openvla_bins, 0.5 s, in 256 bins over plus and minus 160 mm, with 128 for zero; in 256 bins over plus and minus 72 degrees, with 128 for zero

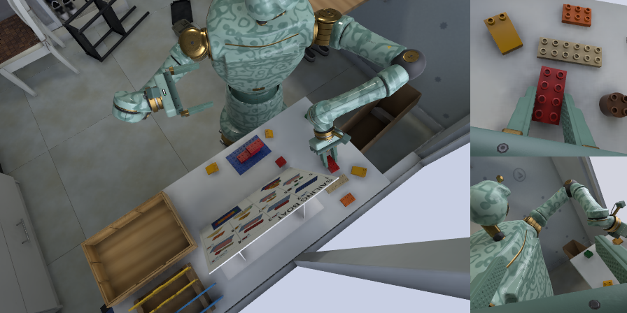R -95 -203 722, 93 -32 18, 34 93 -10, 110. L 357 18 954, 34 77 54, -88 46 -11, 31. Base. Camera 942, -7 -37 -93

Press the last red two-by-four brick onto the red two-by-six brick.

128 128 128 128 128 128 255 84 95 115 130 139 155 0 128 128 128
